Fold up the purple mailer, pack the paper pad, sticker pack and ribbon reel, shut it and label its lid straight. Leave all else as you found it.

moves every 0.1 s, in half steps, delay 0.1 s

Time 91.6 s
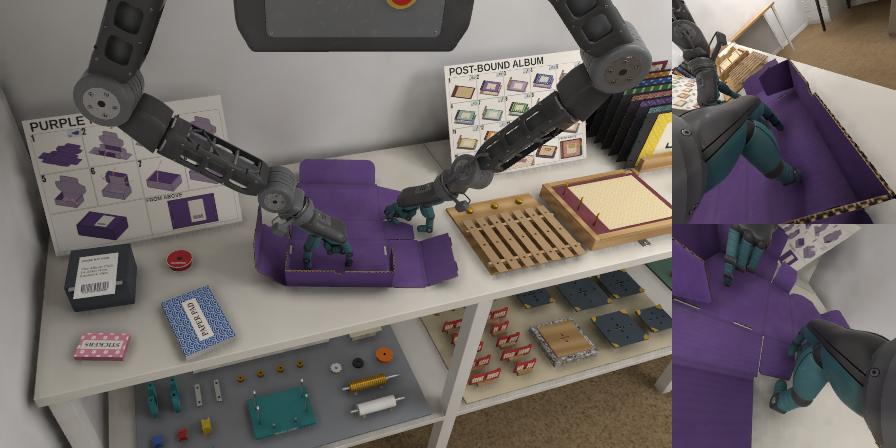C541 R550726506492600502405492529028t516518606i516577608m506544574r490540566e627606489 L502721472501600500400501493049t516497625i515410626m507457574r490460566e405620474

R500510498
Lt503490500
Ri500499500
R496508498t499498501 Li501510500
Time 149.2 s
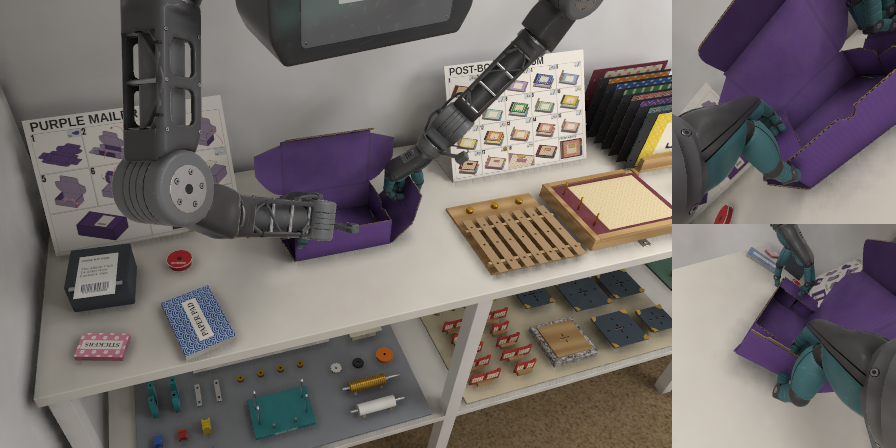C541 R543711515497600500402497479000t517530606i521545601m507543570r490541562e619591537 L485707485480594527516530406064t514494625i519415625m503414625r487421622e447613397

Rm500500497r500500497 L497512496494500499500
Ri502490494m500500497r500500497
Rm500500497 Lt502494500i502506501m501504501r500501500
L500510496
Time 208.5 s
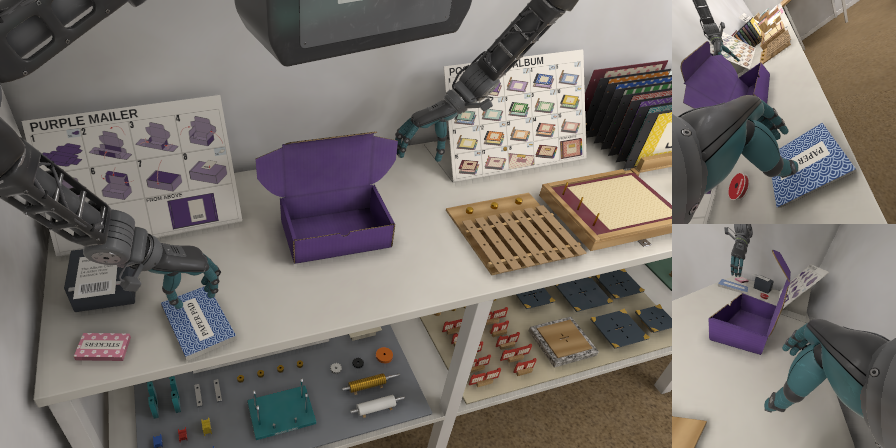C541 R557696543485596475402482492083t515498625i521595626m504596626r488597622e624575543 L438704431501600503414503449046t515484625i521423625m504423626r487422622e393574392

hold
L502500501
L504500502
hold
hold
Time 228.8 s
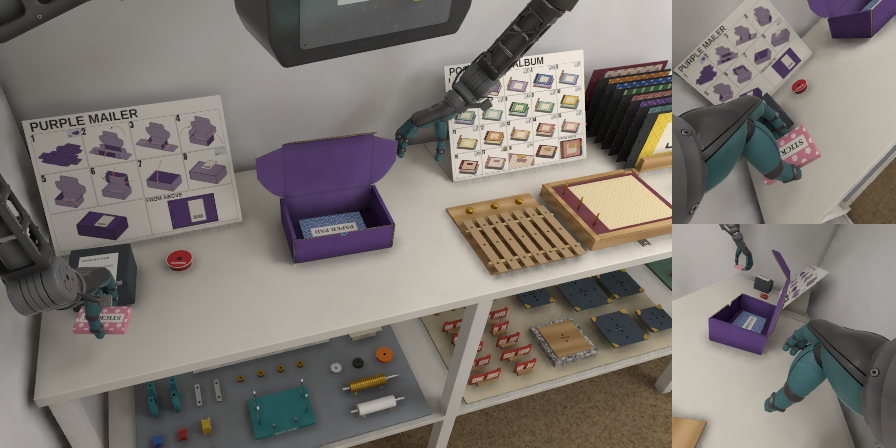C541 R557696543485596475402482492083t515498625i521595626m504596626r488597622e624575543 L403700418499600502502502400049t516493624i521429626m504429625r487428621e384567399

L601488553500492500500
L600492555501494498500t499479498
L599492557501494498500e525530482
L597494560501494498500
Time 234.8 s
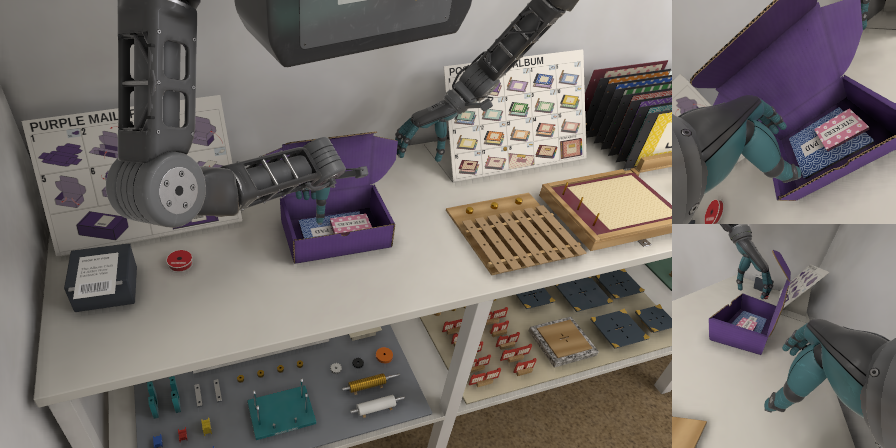C541 R557696543485596475402482492083t515498625i521595626m504596626r488597622e624575543 L491696489499600503525503403071t515495625i521410626m504409625r487408622e441615399

L393504466
L391504467i500499500
L393504468
L393506468
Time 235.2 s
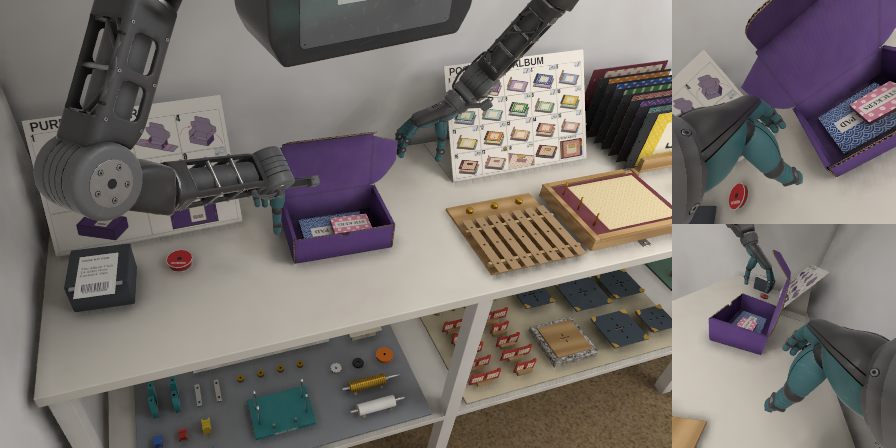C541 R557696543485596475402482492083t515498625i521595626m504596626r488597622e624575543 L468696482499600503524503403075t515499625i521409626m504408625r487408622e423606394

L391512474e435452495
L391516479
L392518481500498500500
L391520483
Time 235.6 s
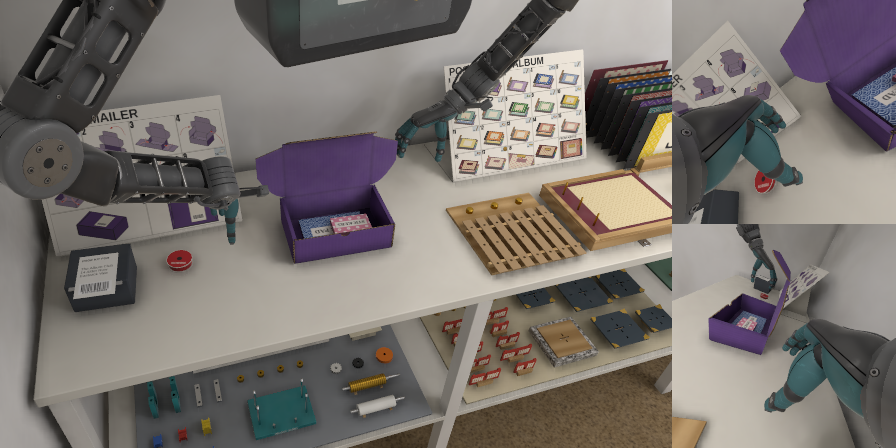C541 R557696543485596475402482492083t515498625i521595626m504596626r488597622e624575543 L445698477499600503524503403076t515499625i521408626m504408625r487408622e408596393

L390522485
L398520487
L437512491
L477504497
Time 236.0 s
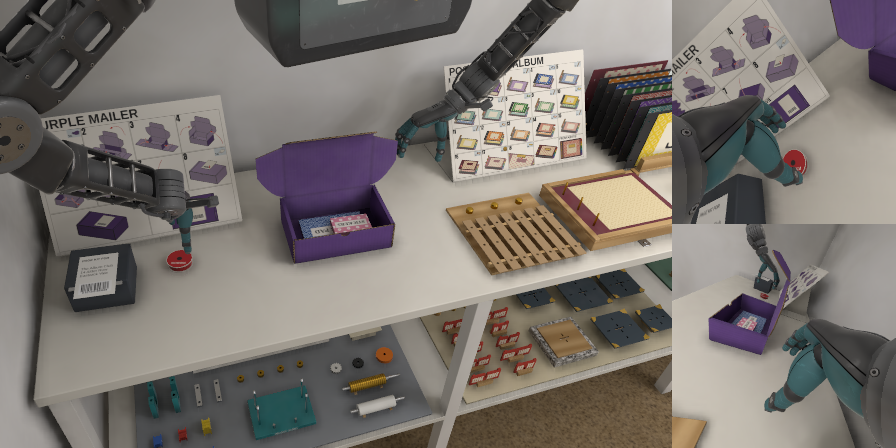C541 R557696543485596475402482492083t515498625i521595626m504596626r488597622e624575543 L421703473500600503525503403076t515499625i521408626m504408625r487408622e397587396

hold
hold
L499532502t500503500i500497500m500497500r501497500
L498564504
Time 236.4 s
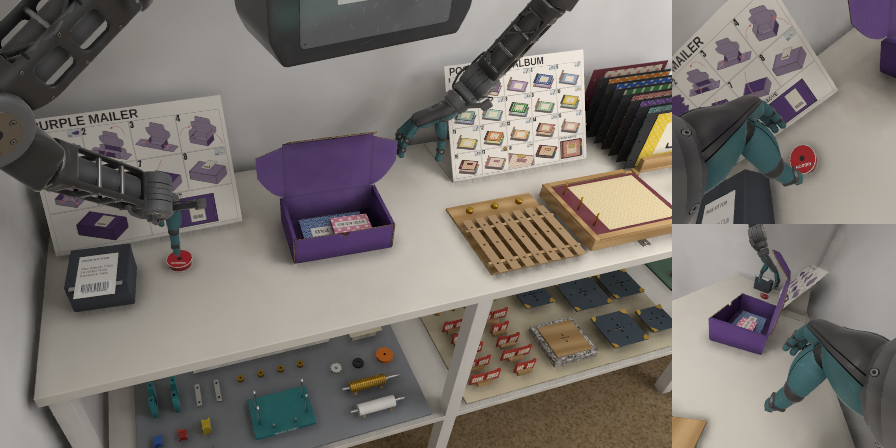C541 R557696543485596475402482492083t515498625i521595626m504596626r488597622e624575543 L420704473499600503525503403076t515499625i521408626m504408625r487407622e398589396

L498580504e552562505
L496574503r500499500e553556508
L500556500e541542508
L499534502e526526507
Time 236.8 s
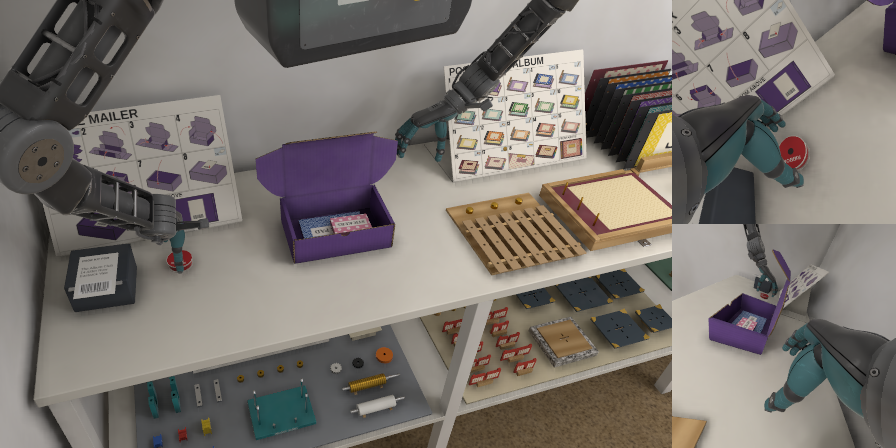C541 R557696543485596475402482492083t515498625i521595626m504596626r488597622e624575543 L419718473500600502525502403081t515502625i521405626m504405625r488405622e406598397

L498516499
hold
Lt500497500m500501500
Lt500492501i500503500m500503500
Lt500487501i500506500m500505500r500506500
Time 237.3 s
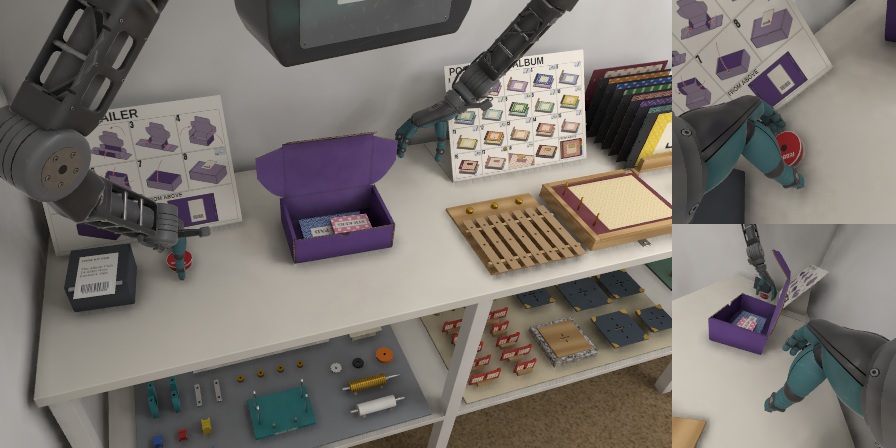C541 R557696543485596475402482492083t515498625i521595626m504596626r488597622e624575543 L419722474500600502525502403083t515503624i521405626m504405625r488405622e409601398

L501506498t500481501i500509500m500507500
Lt500481501i500508501m500507501r500506500
Lt500481500i500508500m500506500r500504500
Lt500482500i500507500m500505500r500503500
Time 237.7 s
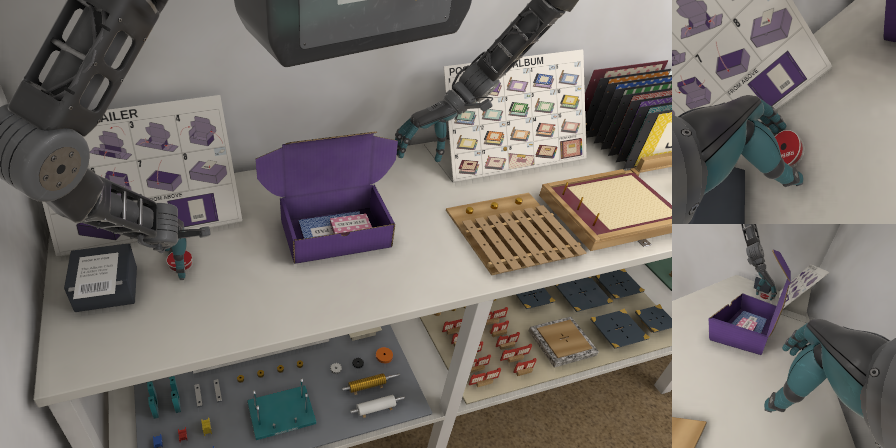C541 R557696543485596475402482492083t515498625i521595626m504596626r488597622e624575543 L419722473500600501525501403073t515498625i521411626m504410625r488410622e408601398

Lt501483499i500507500m500504500r500503500
Lt501482499i500507500m500505500r500504500
Lt501482499i500508500m500505500r500505500
Lt501483498i500509499m500506499r500507500
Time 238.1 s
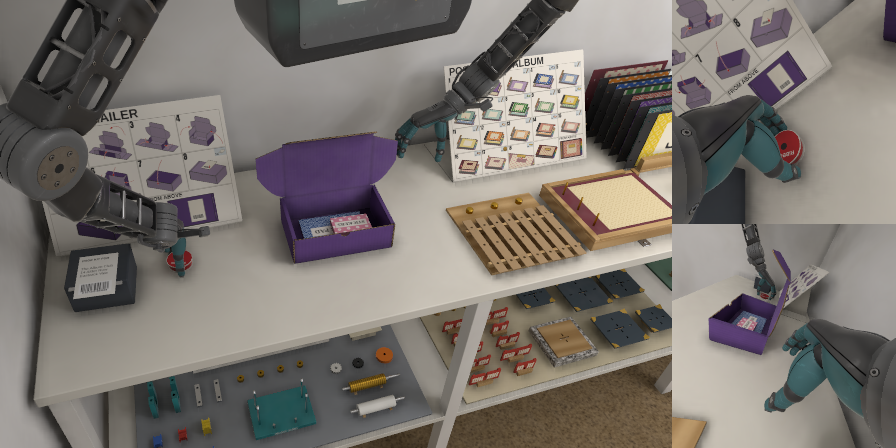C541 R557696543485596475402482492083t515498625i521595626m504596626r488597622e624576543 L419722473500600501525501403060t515490625i521416626m504416625r488414622e408601398

Lt501482498i500510499m500506500r500507500
Lt501482498i500510499m500506500r500507500
L500502504t501482498m500506500r500505500
L501488503i499510499r500504500
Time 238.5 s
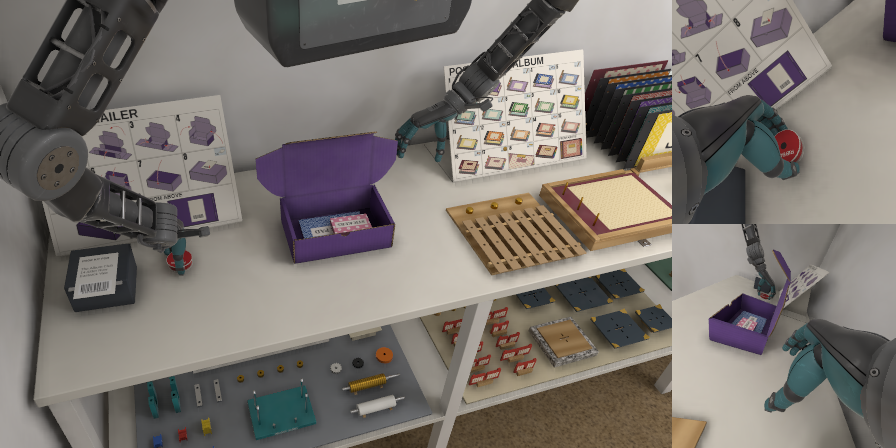C541 R557696543485596475402482492083t515498625i521595626m504596626r488597622e624576543 L419722473500600501525501403050t515487624i521421625m504422625r488424622e408601398

L501448503t501481497m500506499
L504408502
L524398501499504502500
L554414506500508500500
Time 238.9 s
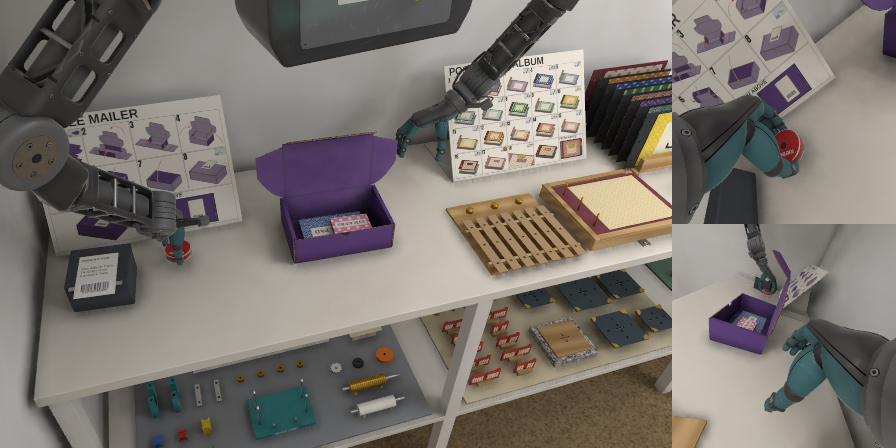C541 R557696543485596475402482492083t515498625i521595626m504596626r488597622e624575543 L419712474499600502525502403049t516485625i521421626m504421625r488426622e402594397

L585444511500512500500
L604472512498516499500e523522494
L614488515498518499500
L614492515500518500500
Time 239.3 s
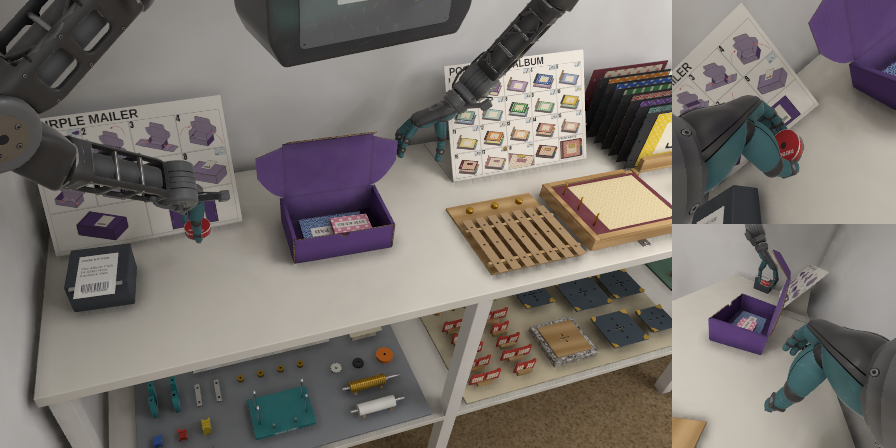C541 R557696543485596475402482492083t515498625i521595626m504596626r488597622e624575543 L438698476499600502515502401049t516485624i521420626m504421625r488426622e401592396

L611494521500518500500
L614494524501518498500
L611498529501518498500t499483497i500511498
L609500533500518500500e559554520
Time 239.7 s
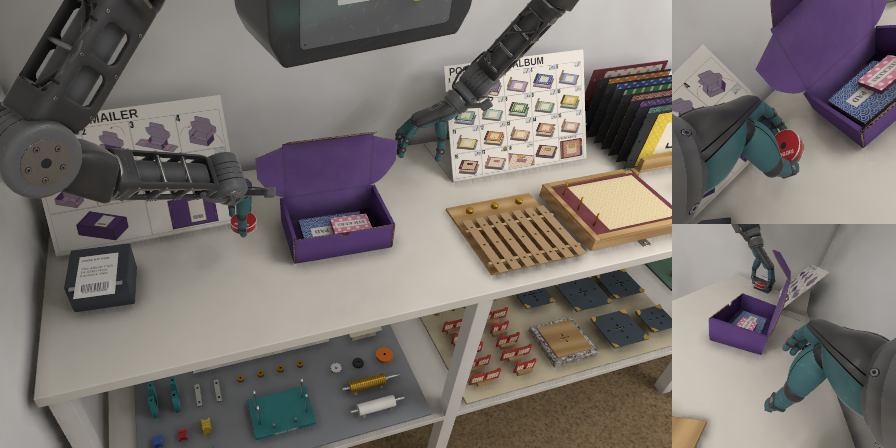C541 R557696543485596475402482492083t515498625i521595626m504596626r488597622e624575543 L462697481499600502503502400049t516485624i521421626m504421625r488426622e411603398

L606502538500518500500e563554527
L607502541499516497500e565554532
L602504547501510498500e569554537
L595502548
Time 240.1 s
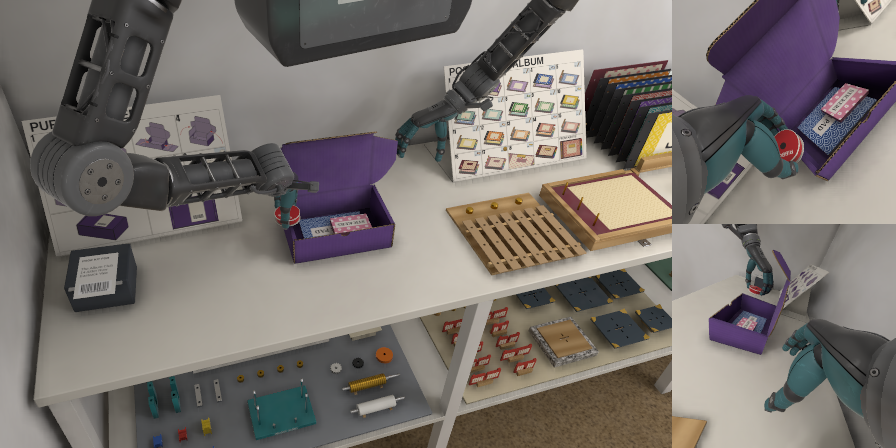C541 R557696543485596475402482492083t515498625i521595626m504596626r488597622e624575543 L484698489500600502491502400049t514486624i521421625m504421625r488427622e426615404

L560502532
L521500511t502482497i499510499m500507498
hold
hold
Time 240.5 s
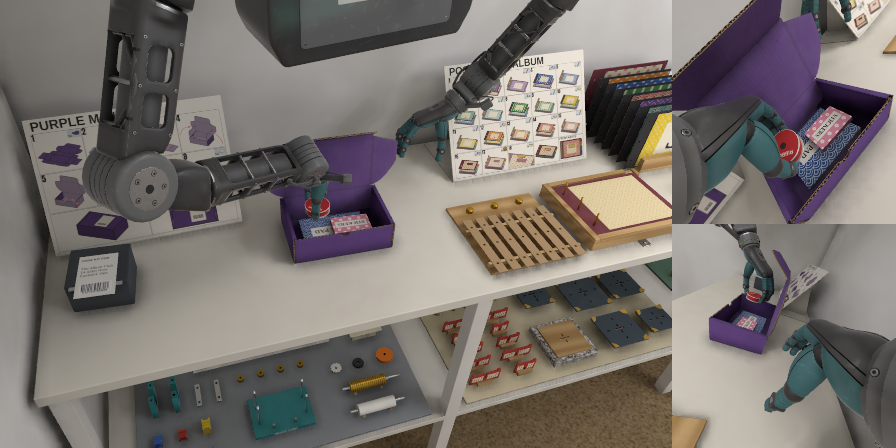C541 R557696543485596475402482492083t515498625i521595626m504596626r488597622e624575543 L495698494500600502490502400049t515485624i521421625m504421625r488427622e432618408

L496516512
L493532521
L492546519
L496554507
